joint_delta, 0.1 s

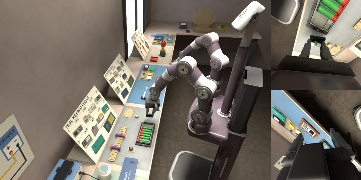R joints 29 -5 33 110 1 18 87, 401 -376 945, 36 -19 -91, -82 41 -40, 94. L joints -7 2 34 111 4 22 -58, 400 142 884, 18 -5 -98, 86 49 13, 34. Torso joints 622. Base. Camera -9 1114 1795, 39 -73 -56, -89 -46 -2

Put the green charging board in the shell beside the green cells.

R500500500500498500502500 L557552499473472562352466 B500500500
